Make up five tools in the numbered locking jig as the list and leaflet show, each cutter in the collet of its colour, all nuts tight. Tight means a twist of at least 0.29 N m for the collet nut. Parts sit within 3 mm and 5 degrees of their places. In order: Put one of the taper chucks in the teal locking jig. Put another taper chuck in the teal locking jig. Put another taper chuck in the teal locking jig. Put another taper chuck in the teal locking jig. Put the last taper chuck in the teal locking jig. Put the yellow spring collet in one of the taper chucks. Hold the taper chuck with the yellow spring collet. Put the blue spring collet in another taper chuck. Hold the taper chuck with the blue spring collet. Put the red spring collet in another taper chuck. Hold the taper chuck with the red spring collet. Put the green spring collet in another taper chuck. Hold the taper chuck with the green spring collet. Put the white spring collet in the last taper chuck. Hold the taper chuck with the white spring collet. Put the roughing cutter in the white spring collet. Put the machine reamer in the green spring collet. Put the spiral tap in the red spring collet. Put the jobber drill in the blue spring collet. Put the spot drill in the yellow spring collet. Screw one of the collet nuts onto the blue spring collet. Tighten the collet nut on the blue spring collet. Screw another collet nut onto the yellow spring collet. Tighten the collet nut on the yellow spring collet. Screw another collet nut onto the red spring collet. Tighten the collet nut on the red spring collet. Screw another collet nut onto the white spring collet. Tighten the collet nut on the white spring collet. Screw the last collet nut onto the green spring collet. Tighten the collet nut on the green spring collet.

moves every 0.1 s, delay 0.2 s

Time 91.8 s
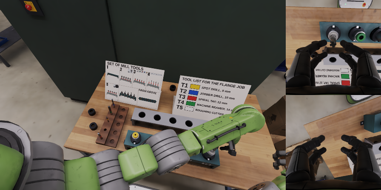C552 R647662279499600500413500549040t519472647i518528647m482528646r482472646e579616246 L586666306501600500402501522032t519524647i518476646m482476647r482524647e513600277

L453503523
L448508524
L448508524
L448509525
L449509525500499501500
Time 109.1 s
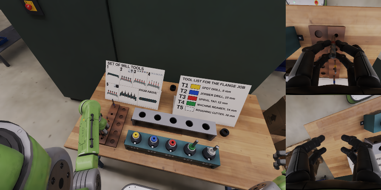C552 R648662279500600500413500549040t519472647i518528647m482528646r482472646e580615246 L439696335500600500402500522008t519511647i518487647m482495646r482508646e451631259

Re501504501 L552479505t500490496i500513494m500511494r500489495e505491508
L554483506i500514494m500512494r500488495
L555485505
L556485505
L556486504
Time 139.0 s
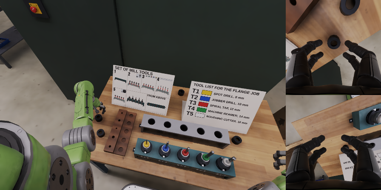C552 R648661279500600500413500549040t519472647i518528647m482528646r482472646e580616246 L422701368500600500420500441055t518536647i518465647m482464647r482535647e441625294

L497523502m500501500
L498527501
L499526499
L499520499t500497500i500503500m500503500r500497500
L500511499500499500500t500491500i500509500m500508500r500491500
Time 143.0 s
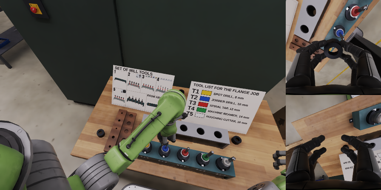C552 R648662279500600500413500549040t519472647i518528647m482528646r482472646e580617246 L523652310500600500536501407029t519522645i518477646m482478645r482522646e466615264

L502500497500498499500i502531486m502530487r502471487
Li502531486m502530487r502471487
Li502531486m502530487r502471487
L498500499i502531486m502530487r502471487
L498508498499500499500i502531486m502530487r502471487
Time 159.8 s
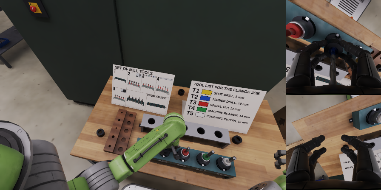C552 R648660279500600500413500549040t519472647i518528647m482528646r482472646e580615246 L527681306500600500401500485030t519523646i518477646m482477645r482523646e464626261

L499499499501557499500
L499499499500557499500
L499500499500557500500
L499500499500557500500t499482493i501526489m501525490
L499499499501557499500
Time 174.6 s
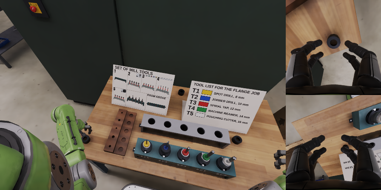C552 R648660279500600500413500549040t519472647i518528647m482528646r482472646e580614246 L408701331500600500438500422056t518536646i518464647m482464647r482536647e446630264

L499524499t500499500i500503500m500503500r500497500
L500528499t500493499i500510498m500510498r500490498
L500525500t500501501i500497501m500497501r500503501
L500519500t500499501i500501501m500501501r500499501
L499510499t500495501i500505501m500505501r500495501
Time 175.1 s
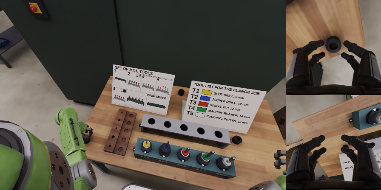C552 R648660279500600500413500549040t519472647i518528647m482528646r482472646e580614246 L408710331500600500438500422046t518532646i518470646m482470646r482530646e445632265

Lt500488500i500512500m500512500r500488500
Lt500488500r500493500
L500500499t500495498i500509497m500508497r500491497
Lt500487494i500521491m500520491r500479491
Lt500486493i500524490m500522490r500476490
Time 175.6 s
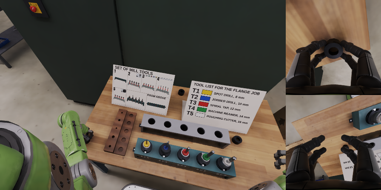C552 R648660279500600500413500549040t519472647i518528647m482528646r482472646e580614246 L408715331499600500438500422034t518525648i518475647m482476647r482524647e445634265

L501499500500499500500t500485495
L508495503500496500500t500486495i500522492m500520492
L518490506500493500500
L531483511500489500500
L541478514500485500500t499485495i500523491m500522492r500476490
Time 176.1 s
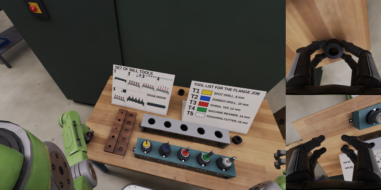C552 R648660279500600500413500549040t519472647i518528647m482528646r482472646e581614246 L409715331500600500440499420031t519524646i518477646m482478645r482523646e445634265

L547475517500483499500t499483493i500527489m500525490r500472488
L549475517500482499500t499480492i500530487m500528488r500469486
L550476518500482499500t499479492i500531486m500529487r500468486
L550475518500483499500r500468485
L550474516500483499500
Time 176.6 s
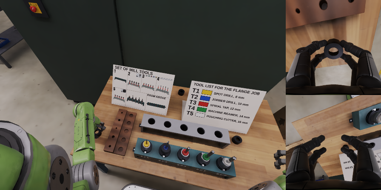C552 R648660279500600500413500549040t519472647i518528647m482528646r482472646e580614246 L430704338499600500462499408030t519523645i518477646m482478645r482523646e449630265

L551474514500482499500
L551472510500482499500
L551471505500482499500
L550470498500483499500
L549469492500483499500
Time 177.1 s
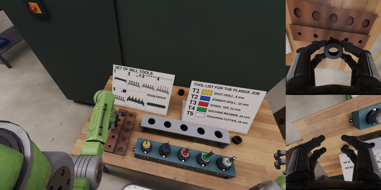C552 R648660279500600500413500549040t519472647i518528647m482528646r482472646e580614246 L456692346499600500492500400030t519523645i518477646m482478645r482522646e453623269

L545468484500483499500
L542469477500482499500
L538469469500482499500
L535470463499482500500
L532471459499483500500
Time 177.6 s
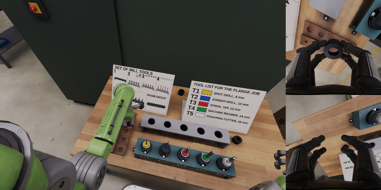C552 R648660279500600500413500549040t519472647i518528647m482528646r482472646e580614246 L480676341499600500522501402030t519523645i518477646m482478645r482522646e456615267

L530472458499483499500t499481492i501532485
L529475458499482499500
L527479460499483499500
L521489469499486500500
L513497479499490500500
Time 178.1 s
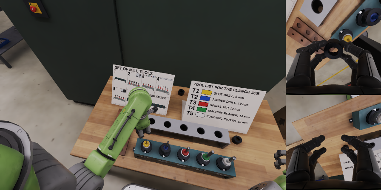C552 R648660279500600500413500549040t519472647i518528647m482528646r482472646e580614246 L497662321500600501551501414030t519523645i518477646m482478645r482522646e455614257

L506501489499494500500
Li501531486m501530487r501469486
hold
hold
Li501532486m501529487r501469486
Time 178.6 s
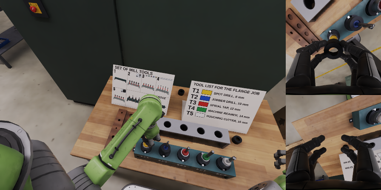C552 R648660279500600500413500549040t519472647i518528647m482528646r482472646e580614247 L503660311499600500564501423030t519523645i518477646m482479645r482522646e454614255

Li501532485m501529486r501469485
Li501532486m501529487r501469486
L498499499i501531486m501529487r501469486
Li501531486m501529487r501469486
Li501531486m501529487r501469486
Li501531486m501529487r501469486
Li501532486m501529487r501469486
Re500499500 L499504499500499499500i501532486m501529487r501469486e500507500
L499513498500497499500i501531486m501529487r501469486
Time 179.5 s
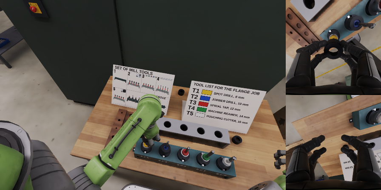C552 R648660279500600500413500549040t519472647i518528647m482528646r482472646e580614246 L503660311499600500564500423030t519523645i518477646m482479645r482522646e454614255

L498524498500494499500i501531486m501529487r501469486
L498532499500492500500i501531486m502529487r501469486
L499536499500490500500i502531486m502529487r502469486
L499534499500490500500i502531486m502529487r502469486
L499527499501490499500i502531486m502529487r502469486
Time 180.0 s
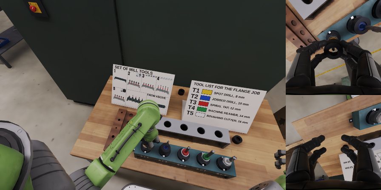C552 R648659279500600500413500549040t519472647i518528647m482528646r482472646e580613246 L503670311500600499571500429029t519523645i518477646m482479645r482522646e453618254

L498520499501492499500i502531486m502529487r502469486
L499512499i502531486m502529487r502469486
L499505499500498500500i502531485m502529487r502469486
Lt499481493i502531486m502529487r502469486
Li502531486m502529487r502469486
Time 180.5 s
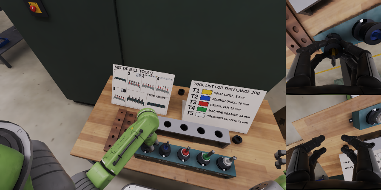C552 R648659279500600500413500549040t519472647i518528647m482528646r482472646e580613247 L503681311500600500579500439029t519523645i518477646m482479645r482522646e452623253

Li502531486m502529487r502469486
L499499500i502531486m502529487r502469486
Li502531486m502529487r502469486
Li502531486m502529487r502469486
Li502531486m502529487r502469486
Li502531486m502529487r502469486
Li502531486m502529487r502469486
Li502531486m502529487r502469486
Li502531486m502529487r502469486
L499499499500505500500i502531486m502528487r502470486
L500501499500525500500t498482493i502529486m502527488r502471487
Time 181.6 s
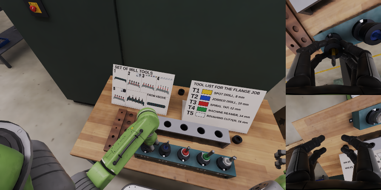C552 R648659279500600500413500549040t519472647i518528647m482528646r482472646e580613247 L503681311500600499579500439029t519523645i518477646m482479645r482522646e452623254

L500502499500545499500t498483494i502529487m502526489r502472488
L500502499500555499500i502528488m503526489r503472488
L500502499500557500500t499484494i503528488m503526489r503473488
L500502499500557500500i503528488m503525489r503473488
L500502499500558500500i503527488m503525490r503473489
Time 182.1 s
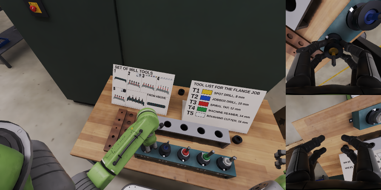C552 R648659279500600500413500549040t519472647i518528647m482528646r482472646e580613247 L503681311501600500539499408030t519523645i518477645m482479645r482522646e453625253

L500501498500558499500i503527488m503525490r503473489
L500501498500558500500i503527488m503525490r503473488
L500502498500558500500i503527488m503525490r503473489
L499501498500558500500i503527488m503525490r503473489
L499501498500557499500i503527488m503524490r503473488
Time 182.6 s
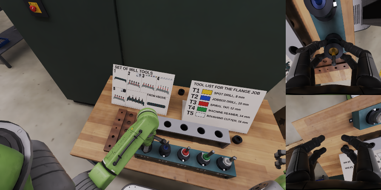C552 R648659279500600500413500549040t519472647i518528647m482528646r482472646e580613246 L503681311500600500443500418030t519523645i518477645m482479645r482522646e453628254

L499501498500557500500i503527488m503525490r503473489
L499501498500557500500i503527488m503525490r503473489
L499501498500558500500i503527488m503525490r503473489
L499501498500558500500i503527488m503524490r503473488
L499501499500557500500i503527488m503524490r503473488
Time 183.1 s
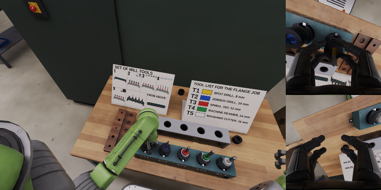C552 R648659279500600500413500549040t519472647i518528647m482528646r482472646e580613246 L503681311500600500400500504030t519523645i518477645m482479645r482522646e453632254

L498501499500557500500i503527488m503524490r503473488
L498501499500557499500i503527488m503524490r503473489
L498501499500557500500i503527488m503524490r503473489
L498501499500557500500i503527488m503525490r503473489
L498501499500557500500i503527488m503524490r503473488
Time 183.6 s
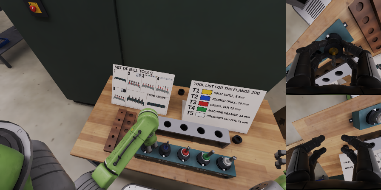C552 R648659279500600500413500549040t519472647i518528647m482528646r482472646e580613247 L503681311501600500450500587030t519523645i518477645m482479645r482522646e453635255

L498501499500557500500i503527488m503525490r503473488
L499501499500557500500i503527488m503524490r503473488
L499501499500557500500t499489496i502520493m502518494r502481493
L499501500500557500500t500497499i501506499m501505499r501494499
L499501500500552500500t500501500i500499500m500499500r500501500
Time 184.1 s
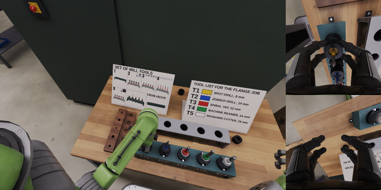C552 R648659279500600500413500549040t519472647i518528647m482528646r482472646e580613247 L503681311500600500547500588030t519523645i518477645m482479645r482522646e454638255

L499501500500533500500t500501500m500499500r500501500
Lt500502500i500499500m500499500r500502500
Lt500502500i500499500m500499500r500502500
Lt499506500i500495500m500494500r500506500
Lt499507500i500494500m500492500r500508500
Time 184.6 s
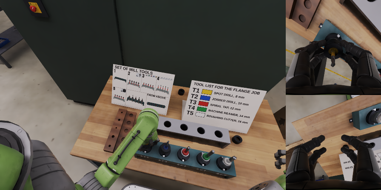C552 R648659279500600500413500549040t519472647i518528647m482528646r482472646e580613247 L503681311500600500593500538035t520525646i518474646m482476646r482525646e454641256

L499500499500484500500t499505501i500494501m500492501r500506501
L499499499500463500500i500497501m500496501
L499499499500449500500m500499500
L498499499500445500500m500501500
L498499499500444500500r500499500
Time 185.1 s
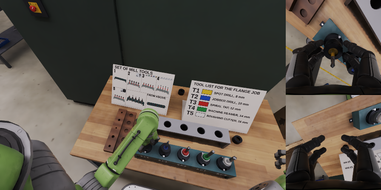C552 R648659279500600500413500549040t519472647i518528647m482528646r482472646e580613246 L503681311500600500581500559048t518532646i518468647m482467647r482532647e454640255

L499499499500444500500
L499499499500444500500
L499499499500444500500
L499499500500444500500
L499499500500444500500
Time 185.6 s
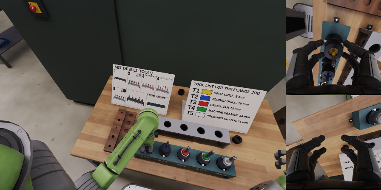C552 R648659279500600500413500549040t519472647i518528647m482528646r482472646e580613246 L503681311500600499496501600049t518532647i518468647m482468647r482532647e453635255

L499499499500444500500
L499499499500445500500
L499499499500445500500
L498499499500444500500
L498499499500444500500
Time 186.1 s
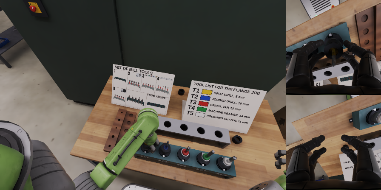C552 R648659279500600500413500549040t519472647i518528647m482528646r482472646e580613246 L503681311500600500414500551049t518532647i518468647m482468647r482532647e453630254

L499499499500444500500
L499499500500444500500
L499499499500444500500
L499499499500444500500
L499499499500445500500
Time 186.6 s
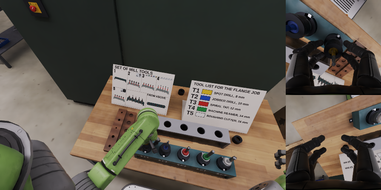C552 R648659279500600500413500549040t519472647i518528647m482528646r482472646e580613246 L503681311500600499410500456049t518532647i518468647m482468647r482532647e452625253

L499499499500445500500
L498499499500444500500
L499499499500444500500
L499499499500444500500t500499500i500502500m500501500r500498500
L499499499500444500500t500493500i500507500m500507500r500493500
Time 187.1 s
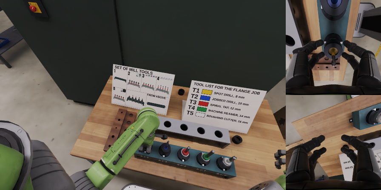C552 R648659279500600500413500549040t519472647i518528647m482528646r482472646e580613246 L503680311500600499487499401049t518532647i518468647m482468647r482532647e452620253

L499499499500445500500t500492500i500508500m500508500r500492500
L498499499501460500500t500494499i500510498m500510498r500490498
L498499499501481500500t500498500i500503500m500502500r500497500
Lt500497499i500503499m500503499r500497499e501523501
Lt500489497i500514496m500514496r500486496e502523501
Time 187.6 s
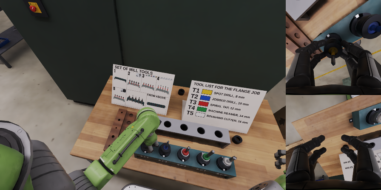C552 R648659279500600500413500549040t519472647i518528647m482528646r482472646e580613246 L503680311500600500571499429035t518526647i518475647m482474647r482525647e452615253

Lt500481494i500525491m500526491r500475491
Lt500479492i500530488m500530488r500471488
hold
Re500499500 L499499500500516500500t500481493i500527489m500527489r500474489e501507501
L499499500500537500500t499482493m500526490r500475490
L499499499500551500500i500526489m500525490r500476490
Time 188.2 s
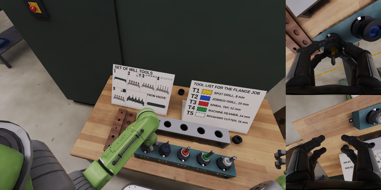C552 R648659279500600500413500549040t519472647i518528647m482528646r482472646e580613246 L503680311500600500573500431030t519523646i518477646m482477646r482522646e452615253

L499499500500556500500t499483494i500525490
L499499499500556500500m500524491
L499499499500556499500r500476491
L500499499500556499500
L500499499500556500500
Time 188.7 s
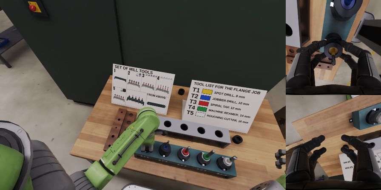C552 R648659279500600500413500549040t519472647i518528647m482528646r482472646e580612246 L503679311500600500491500400031t519523646i518477646m482476646r482522646e452619253

L500499499500556500500
L500499499500556500500
L499499499500556499500
L499499499500556499500
L499499499500556500500
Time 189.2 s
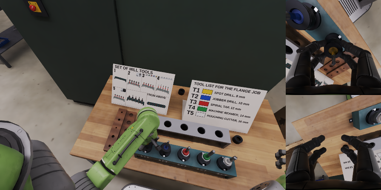C552 R648659279500600500413500549040t519472647i518528647m482528646r482472646e580612246 L503680311500600500416500445031t519523646i518477646m482477646r482522646e452622253

L499499499501556500500
L499499499500556500500
L499499499500556499500
L499499499500556499500
L499499498500556500500
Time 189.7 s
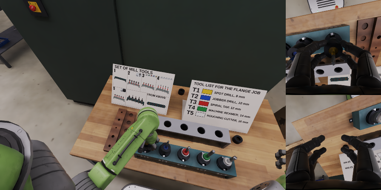C552 R648659279500600500413500549040t519472647i518528647m482528646r482472646e580612246 L503680311500600500413500548031t519523646i518477646m482477646r482522646e452626253

L499499498500556500500
L499499499500556500500
L499499499500556499500
L499499499500556499500
L498499499500556499500r501477491
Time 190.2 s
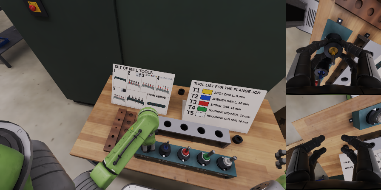C552 R648659279500600500413500549040t519472647i518528647m482528646r482472646e580612246 L503680311500600500493500600031t519523646i518477646m482477646r482522646e453630254

L498499499500556500500t499485495i501522492m501521492r501479492
L499499499500556500500t500493498i500510497m500510497r500490497
L499499499500555500500t500501500i500500501m500500501r500500501
L499499499500540499500t500501500i500499500m500499500r500501500
L498500500500519499500t500502500i500499500m500499500r500502500
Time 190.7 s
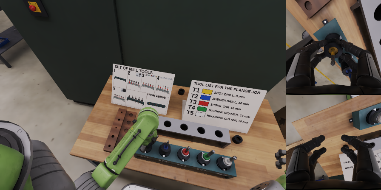C552 R648659279500600500413500549040t519472647i518528647m482528646r482472646e580612246 L503680311500600499579500561032t519524646i518476646m482476646r482523646e453634255

L499500500500505500500t500502500i500499499m500498499
L499500499t500504500i500497500m500497500r500503500
Lt500506500i500494500m500493500r500507500
L499500499500489500500m500495500
L499500499500469500500t499503500
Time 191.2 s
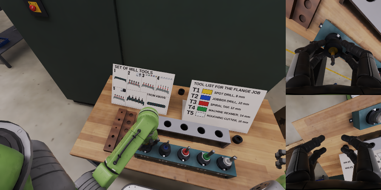C552 R648659279500600500413500549040t519472647i518528647m482528646r482472646e580612246 L503680311500600500593500538039t519528646i518472647m482472646r482526647e454635255

L498500499500452500500
L498499499500445500500
L499499500500444500500
L499500499500444500500
L499500499500444500500
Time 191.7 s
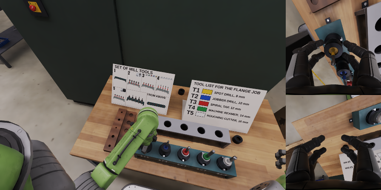C552 R648659279500600500413500549040t519472647i518528647m482528646r482472646e580612246 L503680311500600499549500587048t518532646i518468647m482468646r482532647e453633254

L499499499500444500500
L499499500500445500500
L499500499500445500500
L499500499500444500500
L499499499500444500500e500494500
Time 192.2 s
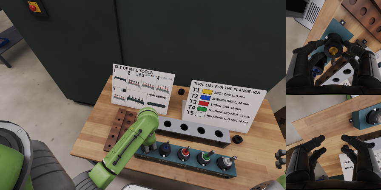C552 R648659279500600500413500549040t519472647i518528647m482528646r482472646e580612246 L503680311501600500454500589048t518532646i518468647m482468646r482532647e453628254

L498499499500444500500
L499499499500444500500
L499500499500444500500
L499500499500444500500
L498500499500445500500
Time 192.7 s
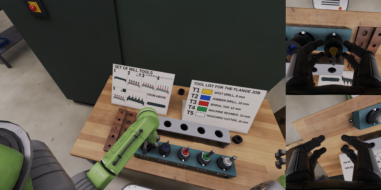C552 R648659279500600500413500549040t519472647i518528647m482528646r482472646e580612246 L503680311500600500401500510048t518532646i518468647m482468646r482532647e452624253

L498499499500445500500e500497500
L499499499500444500500
L499500499500444500500
L499499499500444500500
L498499500500444500500
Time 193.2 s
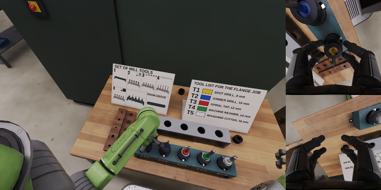C552 R648658279500600500413500549040t519472647i518528647m482528646r482472646e580612246 L503679311500600500437500422048t518532646i518468647m482468646r482532647e452620253

L499499499500444500500
L499500499500444500500
L499500499500445500500t500496500i500505500m500505500r500495500
L499500499501444500500t500490500i500511500m500510500r500489500
L498500499501454500500t500498500i500505499m500504500r500495499
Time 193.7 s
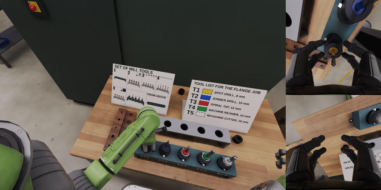C552 R648658279500600500413500549040t519472647i518528647m482528646r482472646e580612246 L503679311500600499530499405048t518532646i518468647m482468646r482532647e452615253

L499499499500475500500t500491498i500514496m500513497r500486496
L499499499500492500500t500486495i500522492m500522492r500478492
L499499499t500480493i500529489m500528489r500471489
Li500528489r500472489
L499498499500510499500t500483494
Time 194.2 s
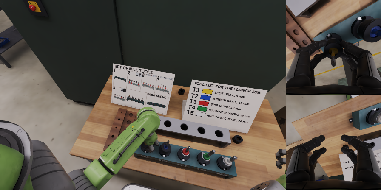C552 R648658279500600500413500549040t519472647i518528647m482528646r482472646e580612246 L503679311500600500574500433031t518523645i518476646m482477646r482524646e452614253

L499498499500531499500
L499499499500548500500
L499499499500555500500
L499498499500556500500
L499498499500556499500
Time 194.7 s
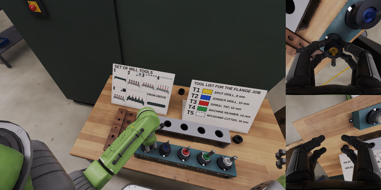C552 R648658279500600500413500549040t519472647i518528647m482528646r482472646e580612246 L503679311500600500535500406030t519522645i518477646m482478645r482524646e452616253

L499499499500556499500
L499499499500556499500
L499498499501556500500
L499499499501556500500
L499499499500556500500
